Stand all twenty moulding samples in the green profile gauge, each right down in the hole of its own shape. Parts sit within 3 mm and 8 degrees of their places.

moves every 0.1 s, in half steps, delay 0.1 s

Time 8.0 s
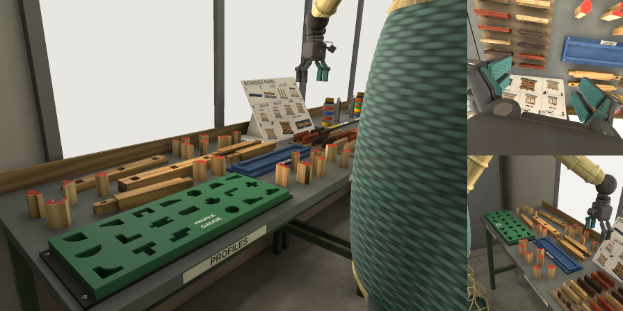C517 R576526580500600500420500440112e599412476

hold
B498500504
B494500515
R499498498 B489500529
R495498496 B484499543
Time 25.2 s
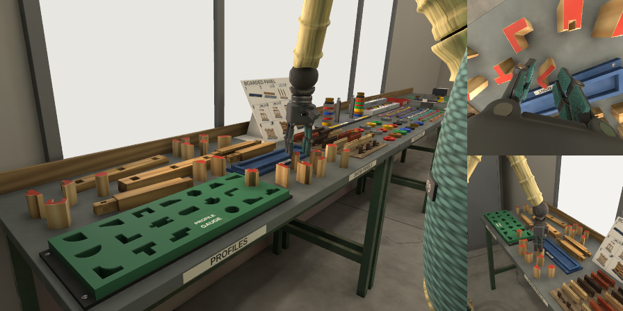C517 R551577503500600500401500488043e558415443

R499524498
R499510498500500500500
hold
hold
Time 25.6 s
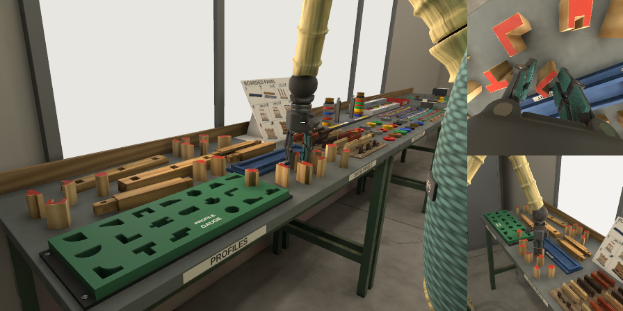C517 R551581503500600500401500488043e557416446

R502498499500500500477
hold
hold
hold
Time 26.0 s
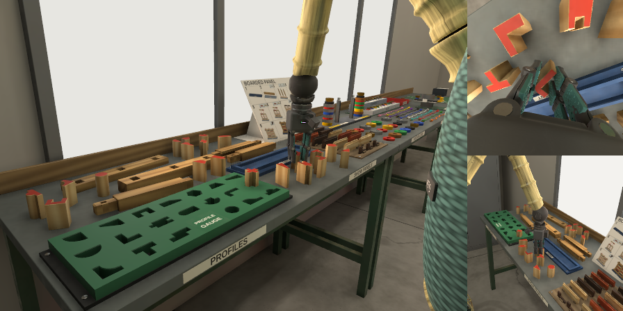C517 R551580503500600500401500488025e558416446

R500496500
R500480500
R499460498500500500490
R497430495
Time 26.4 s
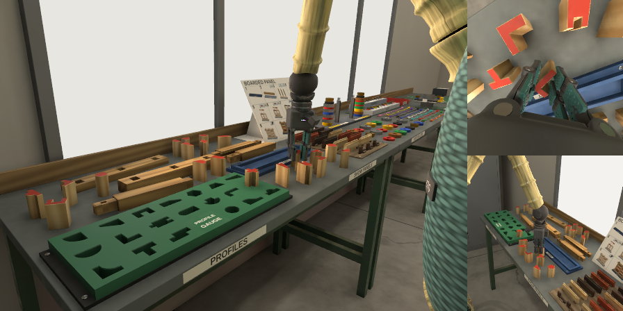C517 R551576503500600500401500488025e558414442

R492410488500496500500
R474416466500480500500
R454436445499460498500e514470414
R449462439499442498500e520478438
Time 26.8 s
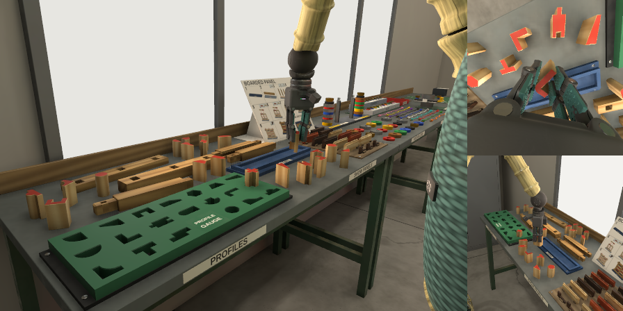C517 R546559496500600501404500473025e562406423

R449480440500430500500
R453492443498426501500
R453496443498424501500
R451498444498424501500
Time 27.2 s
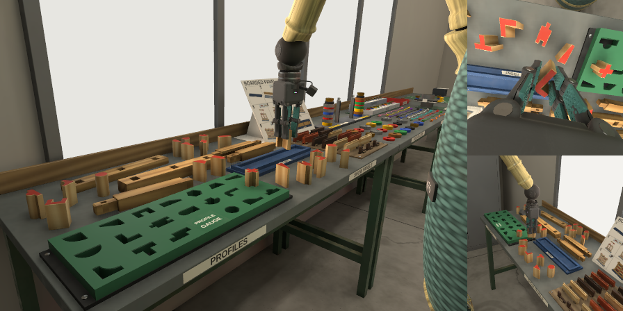C517 R535556483500600501433501426025e569402418

R453498443500426500500
R453500443500424500500
R452502441498424501500e515494512
R454502445498426501500e512496514
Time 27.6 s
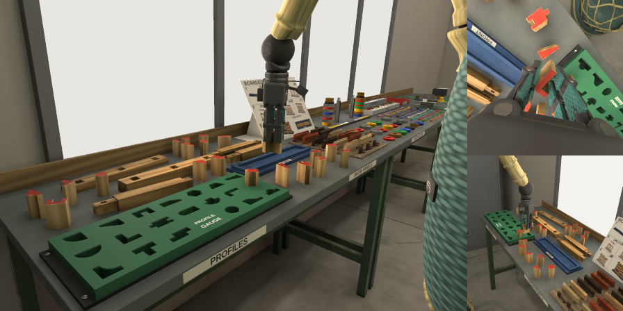C517 R524556471500600501485501401025e573400419

R454502445500426500500e513498520
R453504443500426500500e510502524
R453504443498426501500e504504525
R453504443498426501500
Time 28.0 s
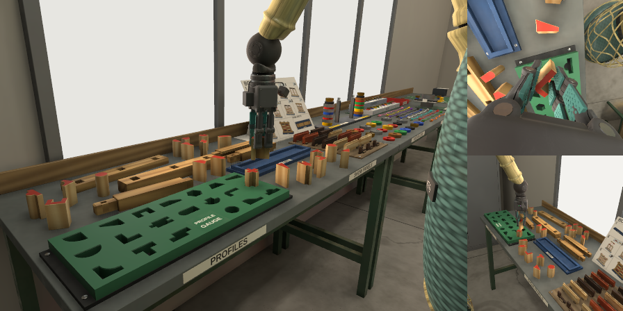C517 R514557458500600501541500409025e574401423

R454506445498426501500
R454506445498426501500
R453506443500428500500
R451508440500436500500
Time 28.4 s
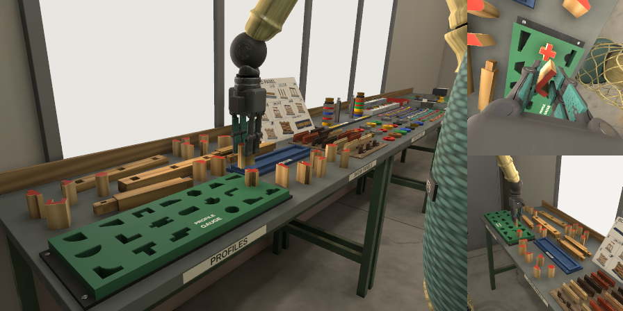C517 R504558446500600501584500446025e572402428

R451508440498448501500
R463506454498470501500
R477504472498488501500
R488502486
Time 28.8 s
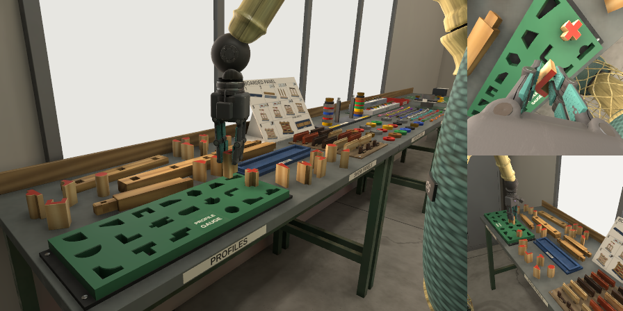C517 R495559435500600500595500470025e568405430

R496500497500500500500
R500500500
hold
hold
hold
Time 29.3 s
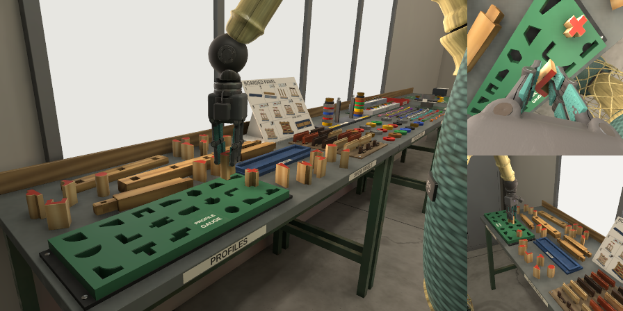C517 R495560435500600500595500470025e567405429

hold
hold
R501500502
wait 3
R505504515
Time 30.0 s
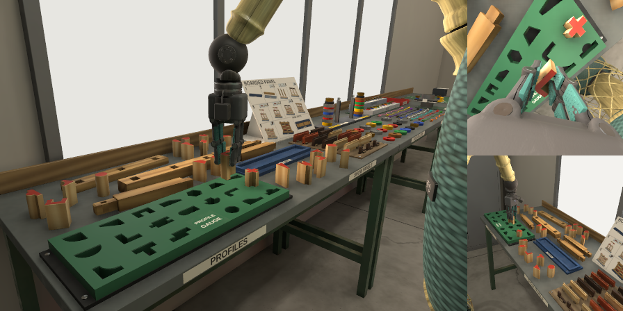C517 R495560435500600500595500470025e567405430

R511514530498502501500
R512536537496504502500e488516533
R509554531497504504500e473524532
R504556516e464526523
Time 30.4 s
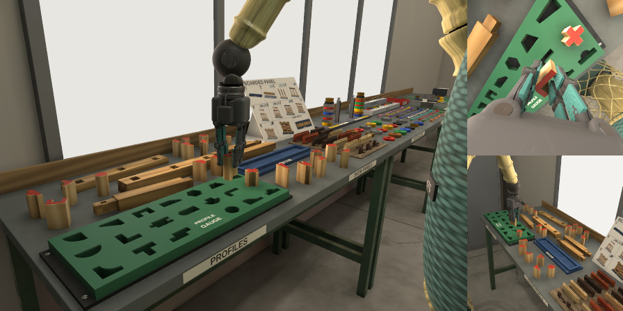C517 R497565442499600498595500468025e564409437

R502548504e464524509
R502538499500500500500e467520501
R502530499
R500526500
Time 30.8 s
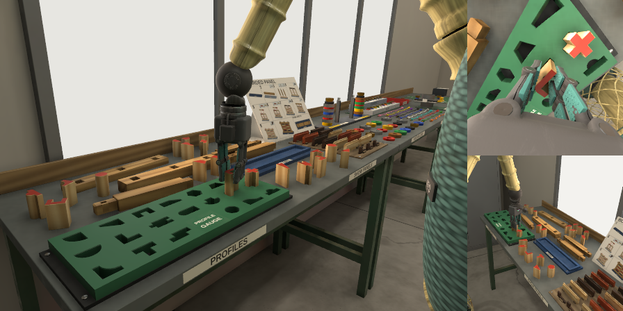C517 R497575443498600498595501468025e559412438

R500522500
R499514498
hold
hold
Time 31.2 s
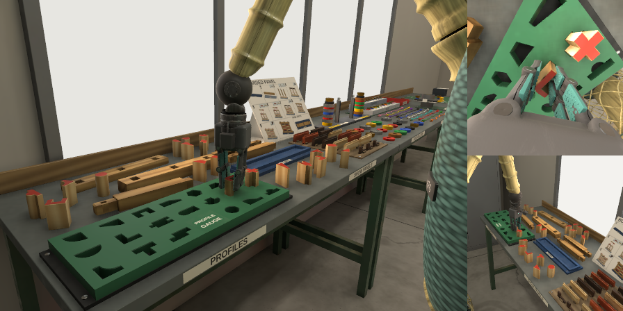C517 R497579443498600498595501468025e555415439

R502506499500500500510
R500504500
R500502500
R499492498
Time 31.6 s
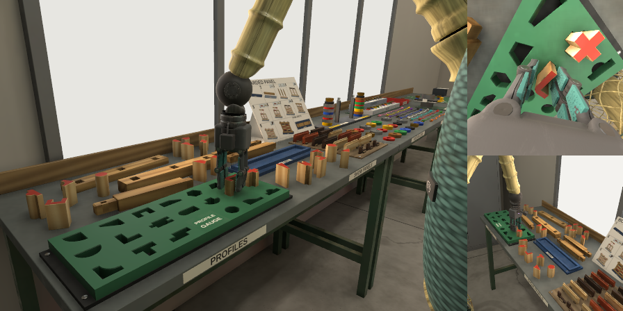C517 R497579443498600497595501468035e555415439

R501476497
R503462501
R513448507500498500500
R526440516500492500500
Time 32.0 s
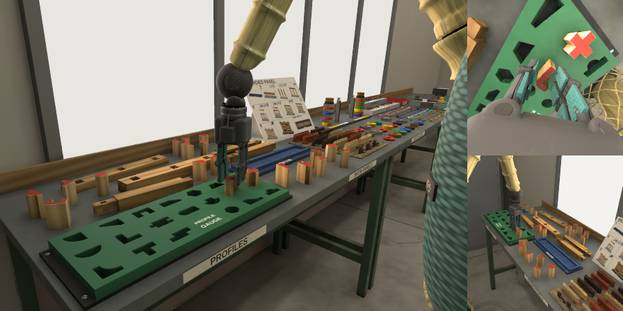C517 R498571443498600498595501468035e562411438

R553450534500476500500
R579468549502462499506
R593484558502456499500
R596496561501454497500e588494558
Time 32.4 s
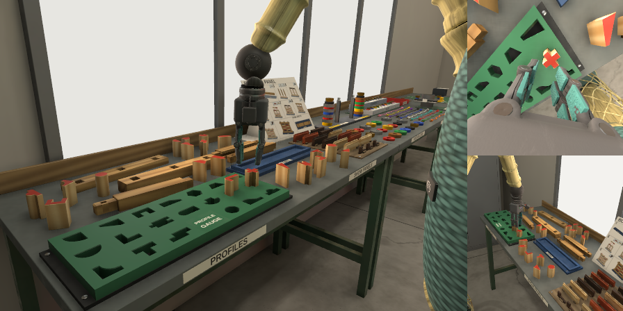C517 R514563453498600498600502493041e582405449

R598504560503452496500e584500558
R596510561504452498500e584504558
R594514562502452499500e585508556
R594518560502454499500
